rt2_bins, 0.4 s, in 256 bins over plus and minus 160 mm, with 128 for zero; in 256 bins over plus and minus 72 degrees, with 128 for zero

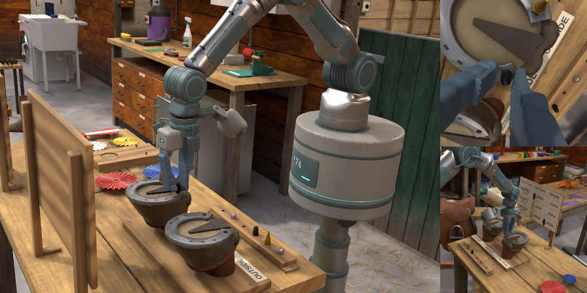R 635 177 139, 0 -1 -100, -96 -29 0, 22. Base. Camera 1004 1180 622, -40 -85 -34, -91 40 5

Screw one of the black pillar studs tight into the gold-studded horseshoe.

0 133 124 128 129 129 210 194 128 128 128
